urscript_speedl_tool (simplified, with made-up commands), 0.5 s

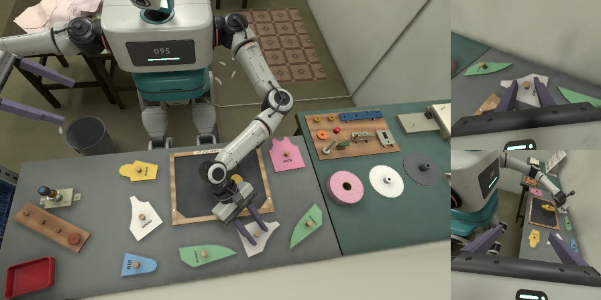R -397 531 405, 77 64 3, 15 -13 -98, 128. L 143 777 104, 56 64 -53, -69 0 -72, 45. Base. Camera 805, 5 89 45, 100 -5 0

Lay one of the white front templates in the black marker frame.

right: speedl(in_tool([0.000, 0.000, 0.000, 0.00, 0.00, 0.00]), a=5)
right: rq_move(0)
left: speedl(in_tool([0.000, 0.000, 0.000, 0.00, 0.00, 0.00]), a=5)
left: rq_move(255)
set_base([0.000, 0.000, 0.000])
